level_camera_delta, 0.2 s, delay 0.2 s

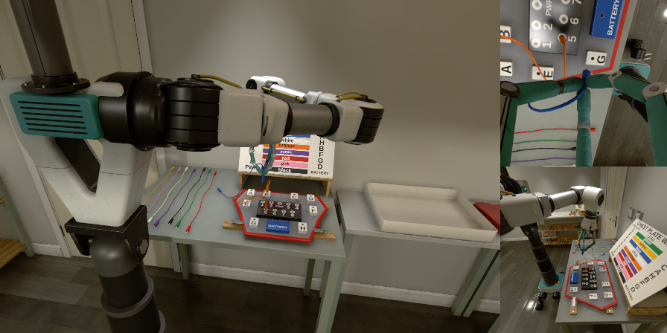R 55 474 887, -7 98 -20, -48 -21 -85, 3, tips 0 -7 199, 8 4 200, -6 4 199. Base. Camera 1549, 1 46 89, 100 -2 0

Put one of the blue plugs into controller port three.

R603548541516462506497t500502499i494497498m504500499 B500500500
